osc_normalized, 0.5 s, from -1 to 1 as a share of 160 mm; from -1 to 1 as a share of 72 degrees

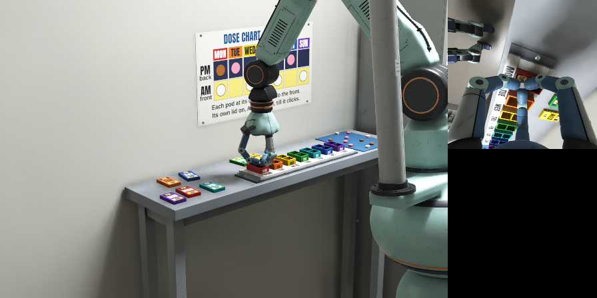R 399 125 884, 1 0 -100, 99 -15 1, 8, tips 0 -13 132, 11 6 132, -10 6 133. Base. Camera -861 1261 1416, 75 -60 -28, -63 -78 -2

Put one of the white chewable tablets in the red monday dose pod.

[0.001, -0.002, -0.023, 0.000, -0.001, -0.007, 1.00, 0.000, 0.000, 0.000, 0.000, 0.000, 0.000, 0.000, 0.000, 0.000, 0.000, 0.000, 0.000]
